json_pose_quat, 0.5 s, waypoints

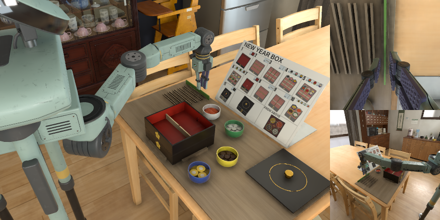R 785 402 772, 0 0 -100, 97 23 0, 17. Base. Camera 241 -670 1523, 25 76 -60, 94 -34 -3
{"arm": {"position": [0.785, 0.402, 0.772], "rotation": [0.001, -0.619, -0.785, 0.000], "gripper": 0.017}, "base": [0.000, 0.000, 0.000]}

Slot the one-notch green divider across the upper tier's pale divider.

{"arm": {"position": [0.785, 0.402, 0.746], "rotation": [-0.002, -0.622, -0.783, 0.002], "gripper": 0.000}}
